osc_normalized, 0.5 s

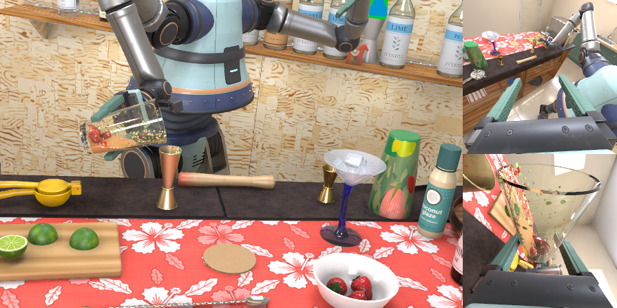R 310 -642 150, 31 -94 -13, -24 -21 95, 69. L 352 83 353, -5 -89 -45, -94 -11 32, 80. Camera 1097 -1381 576, -52 77 -38, 80 59 10

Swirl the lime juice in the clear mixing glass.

[0.024, 0.021, 0.020, -0.094, 0.109, -0.001, -0.48, 0.000, 0.000, 0.000, 0.000, 0.000, 0.000, -1.00]
